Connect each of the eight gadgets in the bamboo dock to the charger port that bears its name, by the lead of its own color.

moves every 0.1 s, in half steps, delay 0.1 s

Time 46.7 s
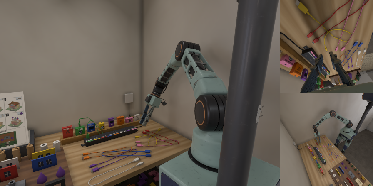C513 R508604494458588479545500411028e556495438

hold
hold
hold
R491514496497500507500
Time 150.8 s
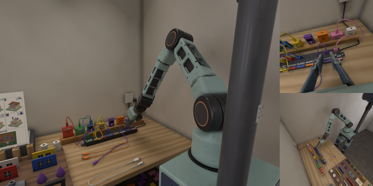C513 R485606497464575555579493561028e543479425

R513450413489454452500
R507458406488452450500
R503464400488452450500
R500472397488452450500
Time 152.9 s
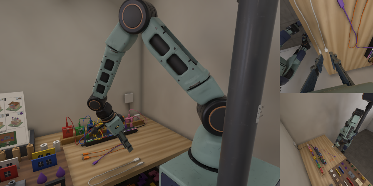C513 R487604423540588525446500584028e500472373

R519530512510500485500
R523544513513498477500
R523548513516498476500
R521550513516498476500
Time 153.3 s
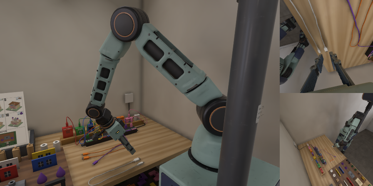C513 R491611425550580532446500584028e489483371

R513548510512498481500
R510544506507500488500
R509536504504500495500
R506526502
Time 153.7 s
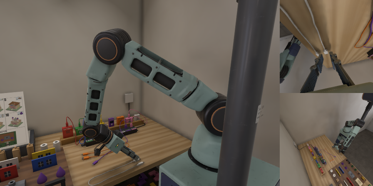C513 R494621427560571538446501584028e480495369

R502516501
hold
R500504500
R500504500500500500490
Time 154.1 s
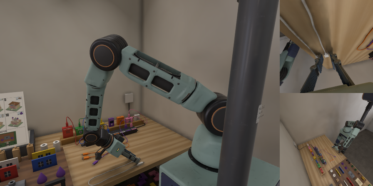C513 R494624427560570539445500584028e479496370

R500504500500500500490
R500504500499500502490
R499504502499500502481
hold
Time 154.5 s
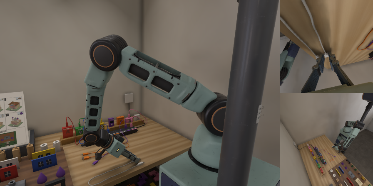C513 R494624427560570539445500584018e479497369

hold
hold
hold
R497484503501504507500
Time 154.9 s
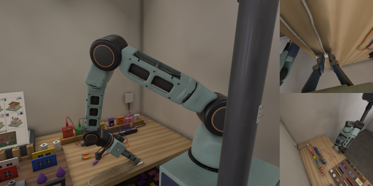C513 R494624427560570538446500584016e479497370

R493460506503508514500
R489434511504516523500
R482416519506524533500
R472406532508530540500
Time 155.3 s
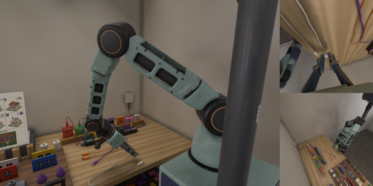C513 R492614429553577536453491588016e485487370

R465404544508534544500
R457408558511536548500
R455418570511538548500
R452436587512538550500e550470520
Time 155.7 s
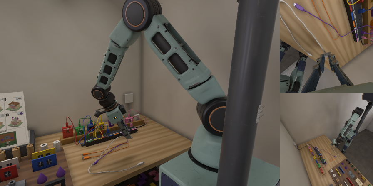C513 R483591441530591530489472595016e506467375

R454456598512538552500e535484527
R458476606513538555500
R462494610513538555500
R465512609513538555500
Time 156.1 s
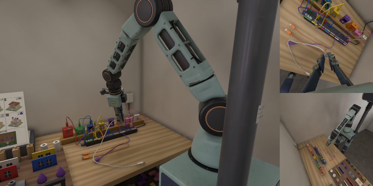C513 R475585461505594533524467591016e511465380

R466526607514538555500
R468542601514538555500
R472556592513538555500
R481576581513540555500
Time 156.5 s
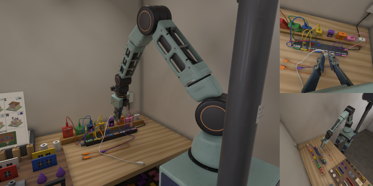C513 R468592483480588544561476576016e513470394

R492590568513538555500
R509578547511530543500
R522554530507520531500
R521528517503510519500
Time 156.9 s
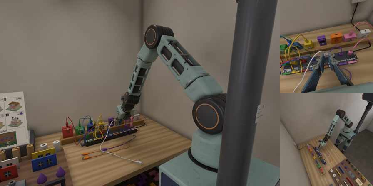C513 R468609498464573559584497555016e523483420

R517510511501504509500
R511502504
R506500502
hold
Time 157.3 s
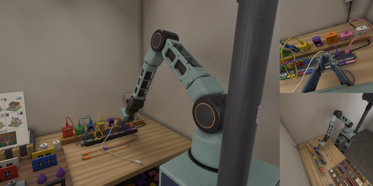C513 R471610499462571560585500553016e527485424

R500502500
hold
hold
hold
R495504496
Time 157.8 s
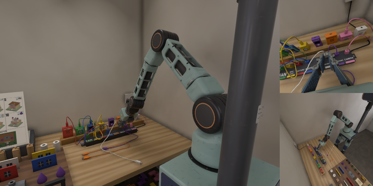C513 R471610499462571560585500553016e527485424

R490508492
R492512493
R499514497
R507510503
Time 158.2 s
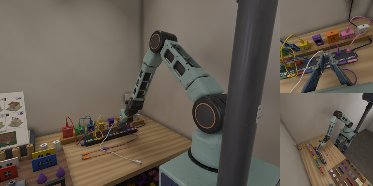C513 R470612498462571560585500553016e526486424

R514504508
R515500510
R512498507
R500498500
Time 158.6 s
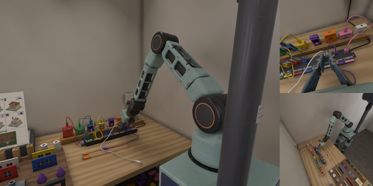C513 R473613500462571560585500553016e528487426

R491500494
R491500496
hold
hold
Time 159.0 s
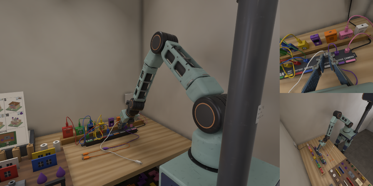C513 R471612499462571560585500553016e527486425

R501500498
hold
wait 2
R500502500
R500508500
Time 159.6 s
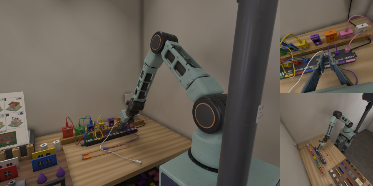C513 R471613499462571560585500553016e527486425

R500514500
R501520498
R501530496
R504540495
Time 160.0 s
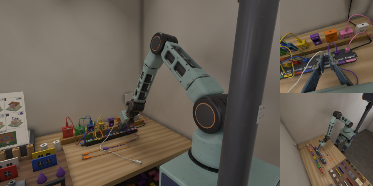C513 R471614499462570560585500553016e527488426

R504538495
hold
hold
R501512498
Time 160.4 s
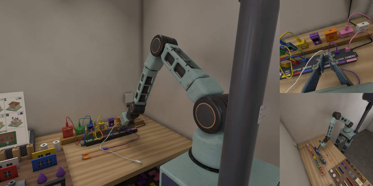C513 R471615499461568562585500553016e527490428

R497498501
R497496501
R497496501
hold
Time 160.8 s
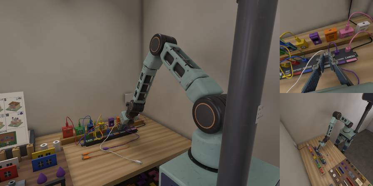C513 R471615499463571560585500553016e526488426

hold
R500498500
R500500500502500501512
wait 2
R500502500
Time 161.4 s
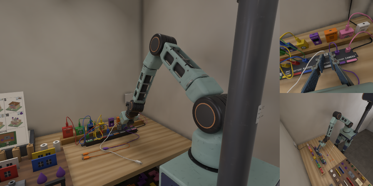C513 R471615499462571560585500553028e526488426

R500502500
hold
hold
R509486488
R517470474497500497500
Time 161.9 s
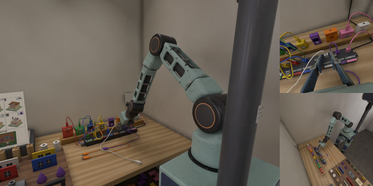C513 R471615499463571560585500553028e526487426

R523452458489496489500
R527442444480490481500
R528440429471488471500
R528444419465486464500
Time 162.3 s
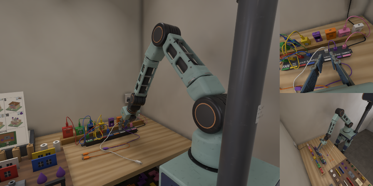C513 R477604489467580551582497557028e527473412

R522452408462484461500
R522462403460484460500
R522474403460486460500
R522484401462486461500
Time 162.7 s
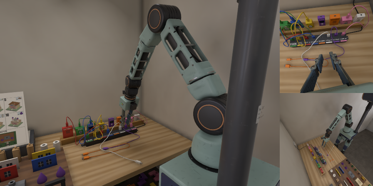C513 R481596472485595527574493567028e521467398

R521492399460484460500
R519500398460484460500
R519514400462484461500
R518528402462484461500
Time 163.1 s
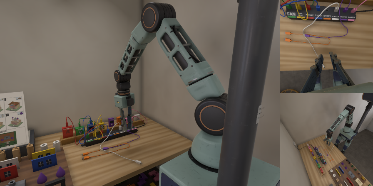C513 R486594448515599495563494577028e513470395

R514538422466488467500
R512542442474490474500
R511536468483492483500
R506528485491496490500
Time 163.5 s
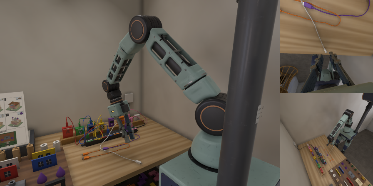C513 R489601433537590477555499583028e503479399

R502518494
R501508498498500499500
hold
hold
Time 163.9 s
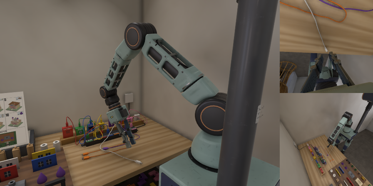C513 R490604431540588475554500584028e502482400

R507516494496498494500
R516532487491494486500
R519544484487492478500
R519548484486492475500
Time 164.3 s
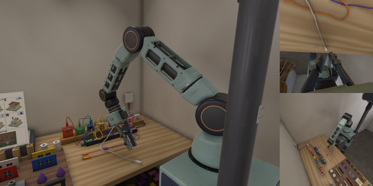C513 R492609430547584472552500586028e497489403

R518548488486492475500
R514546491487492480500
R509544493493496486500
R507538494498498495500
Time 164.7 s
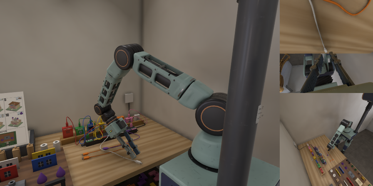C513 R495619427562571467547500588028e489504406

R506526496
R503516499
hold
R499504502
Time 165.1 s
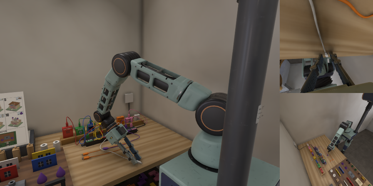C513 R496624426563570467546500589028e488507407

R499504502500500500490
R499504502500500500490
R500504500502500501490
R500504500502500501477
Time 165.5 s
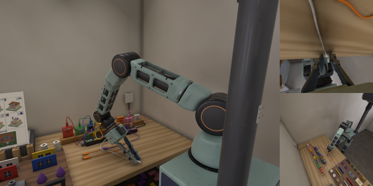C513 R496624427563570467546500589019e488507407

hold
hold
R501502503
hold
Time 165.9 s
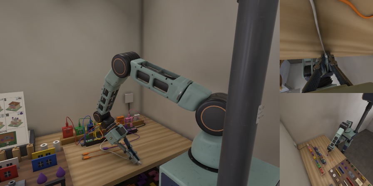C513 R496624426563570467546500589010e488507407

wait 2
R500482504503502503500
R499458508506502507500
R493432512511504511500
R486414518514506514500
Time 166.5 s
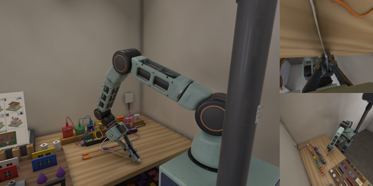C513 R496618427560573469547499588010e492498405

R479400530516506519500
R477394540518508520500
R476394549520508521500
R477398553522508522500
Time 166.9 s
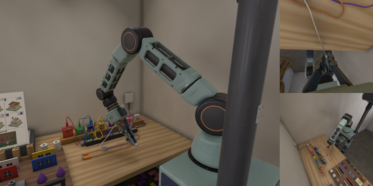C513 R491597435547585477552494585010e503479398

R480400561521508523500
R486404568521508523500
R490412578523508524500
R496420585523508524500
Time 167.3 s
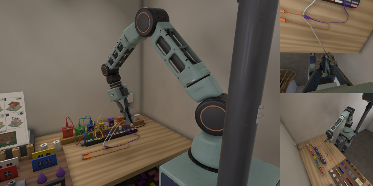C513 R488578446532594487558491581010e513470394

R507434595523510524500
R515448607525510525500
R524468613525508525500
R528484613525508525500
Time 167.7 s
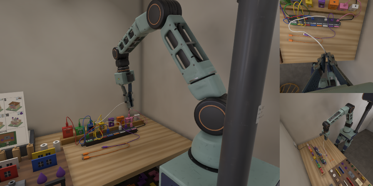C513 R489563467514599502565489575010e522465394

R532502614525508525500
R534514615525508525500
R535526613525510525500
R531534611526510526500
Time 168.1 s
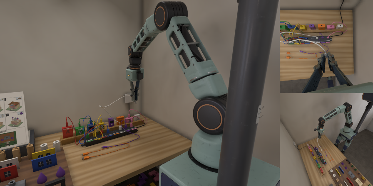C513 R496563495494598521573490568010e530466403

R526548607526508526500
R521558603526508527500
R516570599526510527500
R510578594526510527500
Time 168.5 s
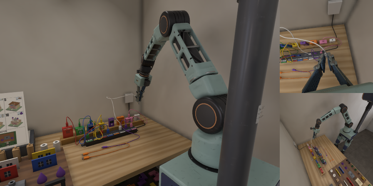C513 R501571515480591537578492562010e534470412

R500588586526508526500
R492588579525508525500
R488576562520508521500
R487558544515506517500
